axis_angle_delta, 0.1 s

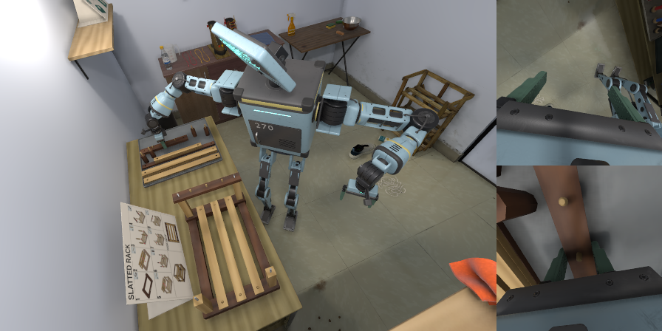R 143 -765 28, 0 0 -100, -72 -69 0, 42. L 261 434 135, 0 0 -100, 0 -100 0, 110. Base. Camera 906 265 1084, -56 -30 -77, -37 92 -9

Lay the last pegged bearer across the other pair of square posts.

right position: 0.1 0.3 4.9; rotation: -0.16 -0.60 -0.79 0.1; gripper: 3.2
left position: 0.0 0.0 0.0
base: 0.0 0.0 0.0
